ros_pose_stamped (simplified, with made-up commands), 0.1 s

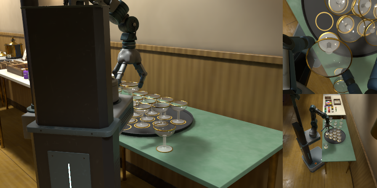R 356 -42 928, -1 0 -100, -23 -97 0, 81, tips 0 -52 157, 126 0 136, 0 49 158, -126 0 136. Base. Camera -918 -350 1227, 95 19 -26, 19 -98 -2
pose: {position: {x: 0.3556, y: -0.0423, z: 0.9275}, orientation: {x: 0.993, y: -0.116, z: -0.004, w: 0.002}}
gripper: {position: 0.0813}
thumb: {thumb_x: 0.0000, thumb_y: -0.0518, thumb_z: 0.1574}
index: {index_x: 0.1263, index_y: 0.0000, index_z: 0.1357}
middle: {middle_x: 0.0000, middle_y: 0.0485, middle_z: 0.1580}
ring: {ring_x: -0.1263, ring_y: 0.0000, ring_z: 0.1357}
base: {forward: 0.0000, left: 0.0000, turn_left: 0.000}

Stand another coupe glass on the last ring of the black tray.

pose: {position: {x: 0.3712, y: -0.0134, z: 0.9235}, orientation: {x: 0.985, y: -0.172, z: -0.001, w: -0.001}}
gripper: {position: 0.0668}
thumb: {thumb_x: 0.0000, thumb_y: -0.0472, thumb_z: 0.1567}
index: {index_x: 0.1264, index_y: 0.0000, index_z: 0.1356}
middle: {middle_x: 0.0000, middle_y: 0.0419, middle_z: 0.1568}
ring: {ring_x: -0.1264, ring_y: 0.0000, ring_z: 0.1356}
